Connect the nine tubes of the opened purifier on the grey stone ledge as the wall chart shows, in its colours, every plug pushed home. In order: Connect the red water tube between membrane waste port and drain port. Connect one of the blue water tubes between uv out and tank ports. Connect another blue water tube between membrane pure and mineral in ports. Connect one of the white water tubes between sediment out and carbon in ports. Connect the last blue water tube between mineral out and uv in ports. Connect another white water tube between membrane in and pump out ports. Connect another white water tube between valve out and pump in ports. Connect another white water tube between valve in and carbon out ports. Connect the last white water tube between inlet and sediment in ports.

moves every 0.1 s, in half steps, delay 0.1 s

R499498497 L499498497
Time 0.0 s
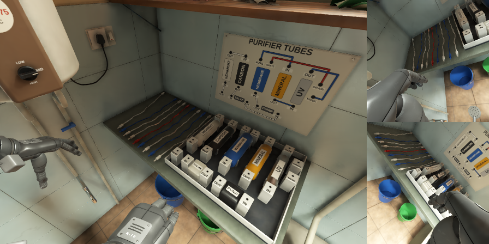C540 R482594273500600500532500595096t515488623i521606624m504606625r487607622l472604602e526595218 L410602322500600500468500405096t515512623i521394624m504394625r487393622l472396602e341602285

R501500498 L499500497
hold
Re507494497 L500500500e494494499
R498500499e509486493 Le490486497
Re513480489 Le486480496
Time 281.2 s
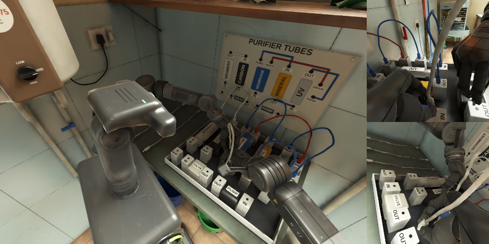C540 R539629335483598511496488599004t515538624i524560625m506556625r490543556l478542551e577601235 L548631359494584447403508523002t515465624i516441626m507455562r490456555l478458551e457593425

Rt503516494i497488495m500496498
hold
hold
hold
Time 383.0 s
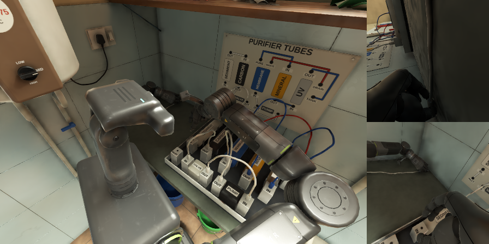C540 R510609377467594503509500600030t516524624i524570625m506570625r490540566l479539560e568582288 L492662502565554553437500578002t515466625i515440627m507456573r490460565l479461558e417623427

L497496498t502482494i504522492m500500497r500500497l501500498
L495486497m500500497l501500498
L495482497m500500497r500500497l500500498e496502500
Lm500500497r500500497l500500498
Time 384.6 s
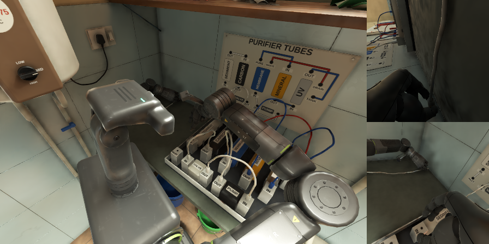C540 R510609377467594503508500600030t516524624i524570625m506570625r490540566l479539560e569582287 L491658501563557553436500577002t518466625i516442627m507455563r490457557l478458552e415621427

L495438485486490515500
L497428482482488519500
L496420479478486522500
L497412475475484522500
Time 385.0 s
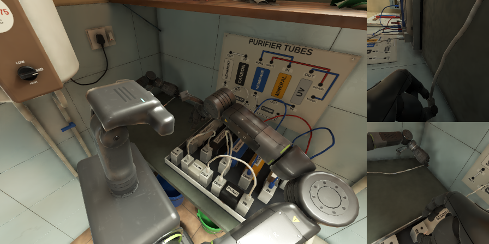C540 R510609377467594503508500600030t516524624i524570625m506570625r490540566l479539560e569582287 L490647499554568550431500573002t518466625i516442627m507455563r490457556l478459551e413617427

L496408472474480524500
L495408469471478525500t499483495i503518494
L493412468470478524500
L495416465469478521500i503518493
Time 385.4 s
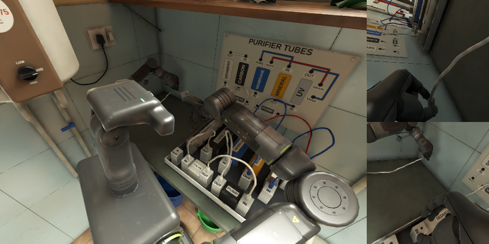C540 R510609377467594503508500600030t516524624i524570625m506570625r490540566l479539560e569582287 L489632494536583543423501564002t517466625i516442627m507455563r490457556l478459551e417610428

L495420462469478521500t500479492i504521491
L494422459469476521500t500477491i504523490
L493426456470476519500t500479492i503521492
L494430455469476517500t502476491i502524490e526456495
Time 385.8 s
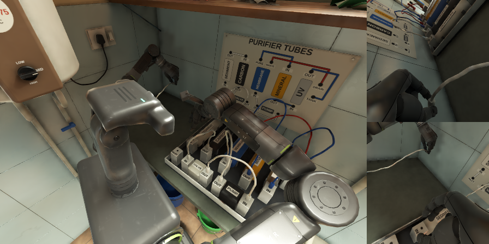C540 R510609377467594503508500600030t516524624i524570625m506570625r490540566l479539560e569582287 L487617487519594528414502552002t516466625i518442626m507455563r490457556l478459551e424602429

L493432454469474517500t504480493i502520492r500499499l500499500e524452496
L493432454468474514500t504483494i503518493
L492434451468474511500
L491438448468474511500i503517494
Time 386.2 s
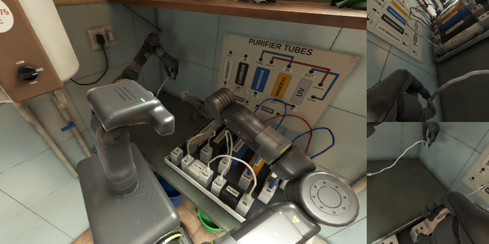C540 R510609377467594503508500600030t516524624i524570625m506570625r490540566l479539560e568582287 L485604479505599511407501536002t514466625i516442626m507455563r490457556l478458551e429594428

L491440445469472509500
L491440445468472507500
L490442443468470507500
L488442442467470504500
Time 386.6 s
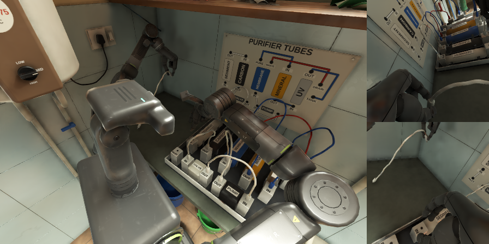C540 R510609377467594503508500600030t516524624i524570625m506570625r490540566l479539560e569582287 L483592467500599487401502516002t514466625i516442626m507455563r490456556l478458551e429589427

L489444440468470502500
L488446439469470500500
L487446436469468500500
L487446436471468499500
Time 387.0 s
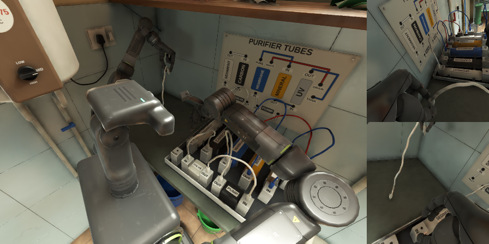C540 R510609377467594503508500600030t516524624i524570625m506570625r490540566l479539560e569582287 L481583457502595470400501499002t514466625i516442627m507455563r490456556l478458551e425589427

L486446433473466495500
L487446432475466495500e453506493
L487448432477466496500
L488448435480466495500t503482494i503518493
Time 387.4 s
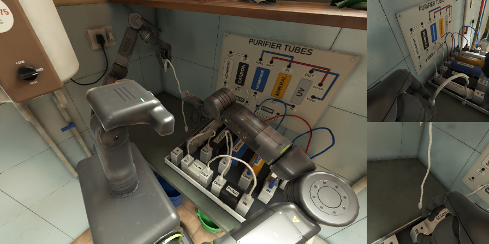C540 R510609377467594503508500600030t516524624i524570625m506570625r490540566l479539560e569582287 L479573445512589455403501477002t515466625i516442627m507455563r490456556l478458551e418591426

L489452440482468494500t503483495i503518494
L492458447487472495500t503481493i503520492
L493464454489478496500t503479493i504521492
L495468462492482498500t501483494i503518493
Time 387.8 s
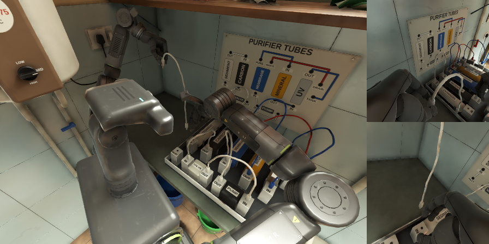C540 R510609377467594503508500600030t516524624i524570625m506570625r490540566l479539560e569582287 L478563432526582449411501455002t516465625i515442627m507455563r490456556l478458551e411591424

L495474469495484497500i503517494
L497480477497488498500i501518493
L498486485
L499492490500498500500
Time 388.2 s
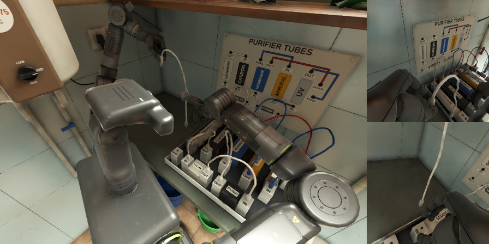C540 R510609377467594503508500600030t516524624i524570625m506570625r490540566l479539560e569582287 L477559428532580449415500447002t517465625i516442627m507455563r490456556l478458551e410591423

L501496494
hold
hold
hold
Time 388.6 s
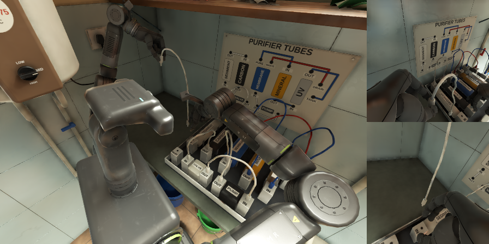C540 R510609377467594503508500600030t516524624i524570625m506570625r490540566l479539560e568582287 L477559427532580450416500446002t517465625i516442626m507455563r490456556l478458551e410590423

hold
hold
hold
hold
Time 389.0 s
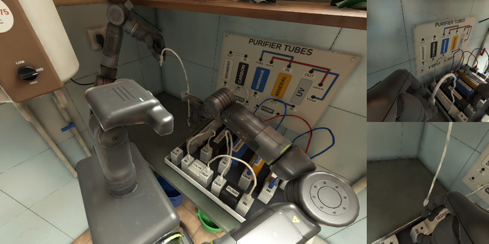C540 R510609377467594503508500600030t516524624i524570625m506570625r490540566l479539560e568582287 L477559427532580450415500447002t517465625i516442626m507455563r490456556l478458551e410590423

Lt499483494
hold
hold
hold
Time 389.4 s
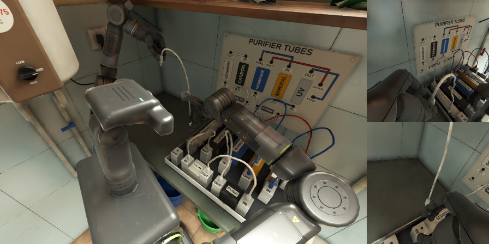C540 R510609377467594503508500600030t516524624i524570625m506570625r490540566l479539560e569582287 L477559427532580449415500447002t516465625i515442627m507455563r490456556l478458551e410590423

hold
hold
hold
hold
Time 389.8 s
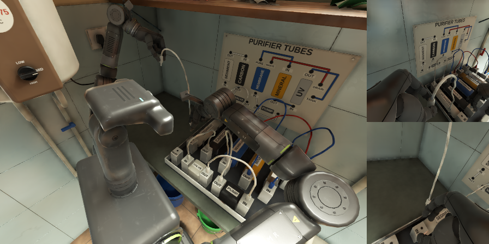C540 R510609377467594503508500600030t516524624i524570625m506570625r490540566l479539560e569582287 L477559427532580449415500447002t516465625i515441627m507455563r490456556l478458551e410590423

hold
hold
hold
hold
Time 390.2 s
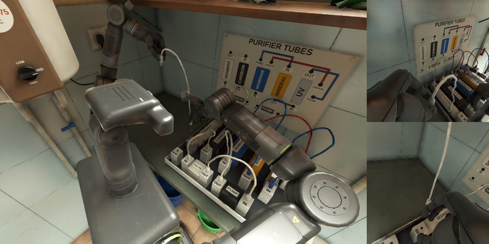C540 R510609377467594503508500600030t516524624i524570625m506570625r490540566l479539560e569582287 L477559427532580450415500447002t516465625i515441627m507455563r490456556l478458551e410590423

hold
hold
hold
hold
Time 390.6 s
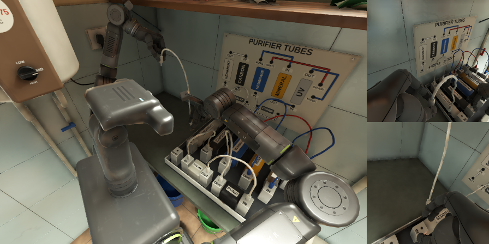C540 R510609377467594503508500600030t516524624i524570625m506570625r490540566l479539560e569582287 L477559427532580450415500447002t516465625i515441627m507455563r490456556l478458551e410590423

hold
hold
hold
hold
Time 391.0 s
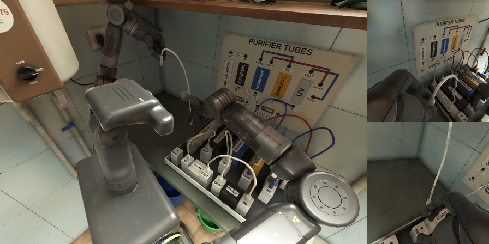C540 R510609377467594503508500600030t516524624i524570625m506570625r490540566l479539560e569582287 L477559427532580450415500447002t515465625i515441627m507455563r490456556l478458551e410590423

hold
hold
hold
hold
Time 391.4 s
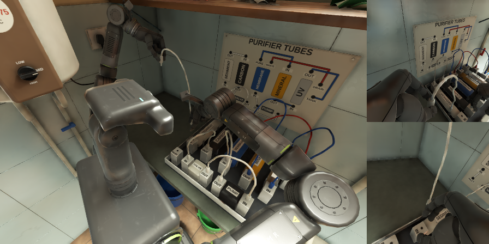C540 R510609377467594503508500600030t516524624i524570625m506570625r490540566l479539560e569582287 L477559427532580450415500447002t515465625i515441627m507455563r490456556l478458551e410590423

hold
hold
hold
hold
hold
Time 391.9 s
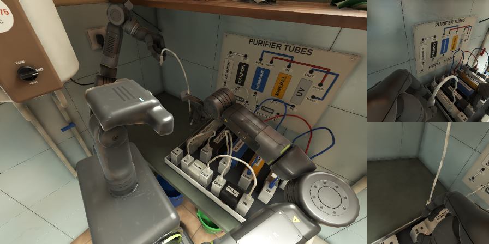C540 R510609377467594503508500600030t516524624i524570625m506570625r490540566l479539560e569582287 L477559427532580450415500447002t515465625i515441627m507455563r490456556l478458551e410590423

hold
hold
hold
hold
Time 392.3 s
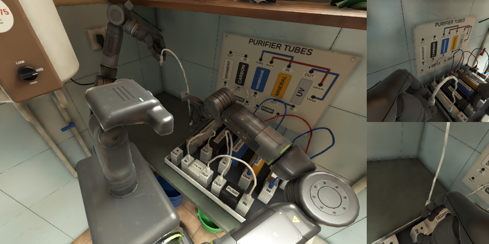C540 R510609377467594503508500600030t516524624i524570625m506570625r490540566l479539560e569582287 L477559427532580450415500447002t515465625i515441627m507455563r490456556l478458551e410590423

hold
hold
hold
hold
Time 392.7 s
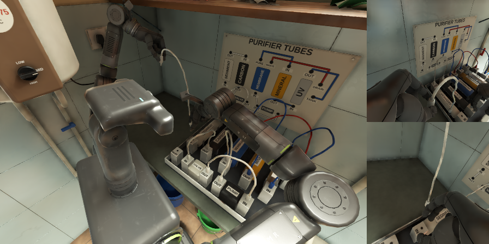C540 R510609377467594503508500600030t516524624i524570625m506570625r490540566l479539560e569582287 L477559427532580450415500447002t515465625i515441627m507455563r490456556l478458551e410590423

hold
hold
hold
hold
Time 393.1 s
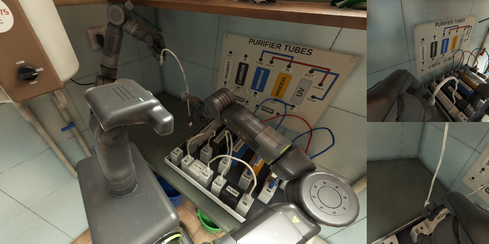C540 R510609377467594503508500600030t516524624i524570625m506570625r490540566l479539560e569582287 L477559427532580450415500447002t515465625i515441627m507455563r490456556l478458551e410590423

hold
hold
hold
hold
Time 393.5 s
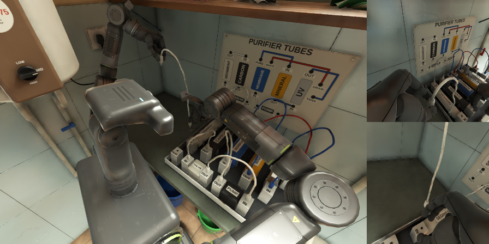C540 R510609377467594503508500600030t516524624i524570625m506570625r490540566l479539560e569582287 L477559427532580450415500447002t515465625i515441627m507455563r490456556l478458551e410590423

hold
hold
hold
hold
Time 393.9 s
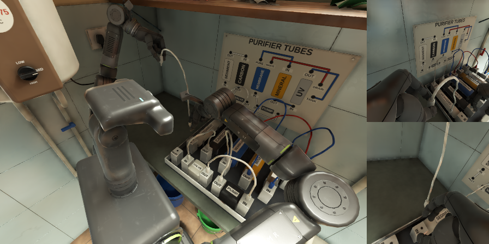C540 R510609377467594503508500600030t516524624i524570625m506570625r490540566l479539560e569582287 L477559427532580450415500447002t515465625i516441627m507455563r490456556l478458551e410590423

hold
hold
hold
hold
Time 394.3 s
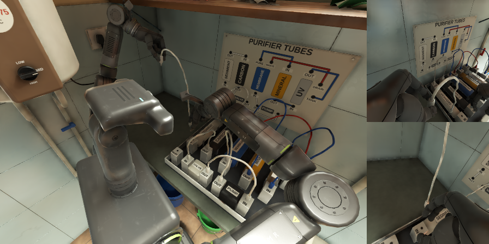C540 R510609377467594503508500600030t516524624i524570625m506570625r490540566l479539560e569582287 L477559427532580450415500447002t515465625i516441627m507455563r490456556l478458551e410590423

hold
hold
hold
hold
hold
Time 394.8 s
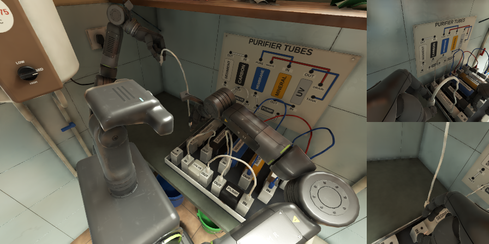C540 R510609377467594503508500600030t516524624i524570625m506570625r490540566l479539560e569582287 L477559427532580450415500447002t515465625i516441627m507455563r490456556l478458551e410590423

hold
hold
hold
hold
hold
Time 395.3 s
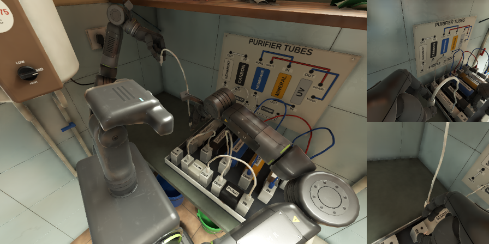C540 R510609377467594503508500600030t516524624i524570625m506570625r490540566l479539560e569582287 L477559427532580450415500447002t515465625i516441627m507455563r490456556l478458551e410590423

hold
hold
hold
hold
hold
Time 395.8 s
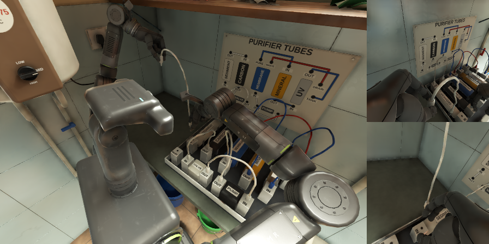C540 R510609377467594503508500600030t516524624i524570625m506570625r490540566l479539560e569582287 L477559427532580450415500447002t515465625i516441627m507455563r490456556l478458551e410590423

R509508508500506500500
R517520522500512500500
R528540542501524498500
R534552560500532496500
R534562572500536496500
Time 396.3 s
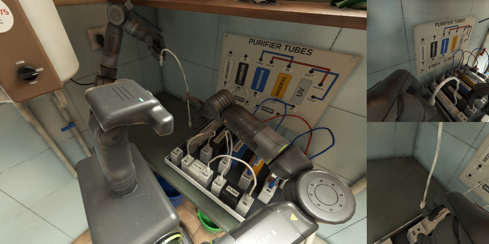C540 R513613381468595505516500599030t516524624i524570625m506570625r490540566l479539560e568583289 L477559427532580450415500447002t515465625i516441627m507455563r490456556l478458551e410590423

R525562575500536496500
R504554568502532497500
R484542558503528495500
R467524543502518497500
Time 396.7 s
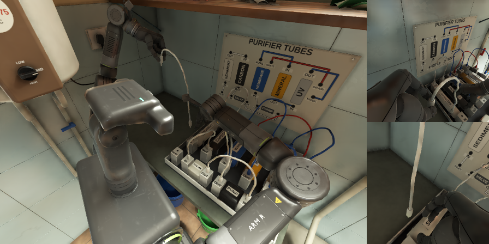C540 R518625395472595511538500593030t516524624i524570625m506570625r490540566l479539560e563584298 L477559427532580450416500447002t515465625i516441627m507455563r490456556l478458551e410590423

R461510530
R466502517
R476500509
R487498502
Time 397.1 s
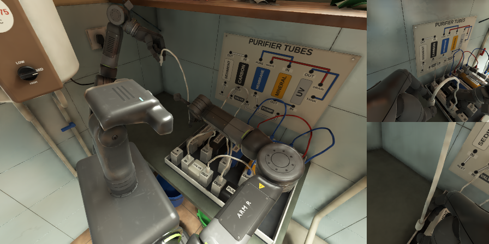C540 R512629403475596514545499589030t516524624i524570625m506570625r490540566l479539560e557584307 L477559427532580449415500447002t515465625i516441627m507455563r490456556l478458551e410590423

hold
hold
R499498497
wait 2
R498498496
R496500495t499502500i500498500m500498500
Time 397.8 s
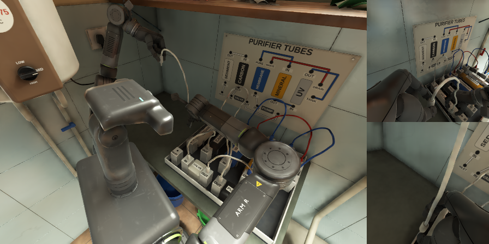C540 R510629403475596514545499589030t516524624i524570625m506570625r490540566l479539560e556583308 L477559427532580450415500447002t515465625i516441627m507455563r490456556l478458551e410590423

Rt499504500i500496500m500496500
Ri500496500m500496500
Rt500504500i500496500m500496500
Rt500504500i500496500m500496500
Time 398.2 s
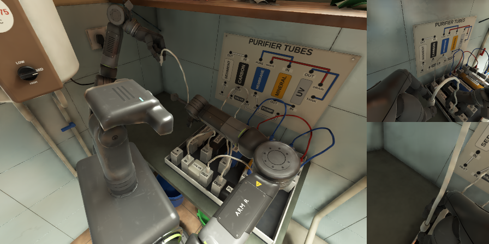C540 R510629403475596514545499589024t515527624i524566625m506566625r490540566l479539560e556583308 L477559427532580449415500447002t515465625i516441627m507455563r490456556l478458551e410590423

Rt500504500i500496500m500496500
Rt500504500i500496500m500496500
Rt500504500i500496500m500496500
Rt500504500i500496500m500496500
